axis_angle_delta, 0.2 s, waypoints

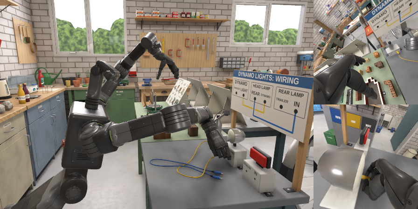R 636 -318 31, 38 -14 -91, -33 -94 0, 0, tips 15 36 105, 19 57 108, 6 45 63, -10 43 56, -22 42 51. L 499 65 368, 0 0 -100, -100 0 0, 96, tips 15 12 123, 21 -106 124, 4 -106 125, -13 -107 122, -28 -104 102. Base. Camera 52 -1004 468, 33 92 -22, 94 -34 0

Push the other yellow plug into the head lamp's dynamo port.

right position: 0.4 -0.1 0.1; rotation: 0.40 -0.89 -0.23 0.2; thumb: 0.2 0.6 -0.3; index: 0.1 -0.6 -0.3; middle: 0.0 0.0 0.0; ring: 0.0 -0.1 0.0; little: 0.0 -0.1 0.0
left position: 0.1 0.0 -0.1; rotation: 0.31 0.95 -0.01 0.1
base: 0.0 0.0 0.0
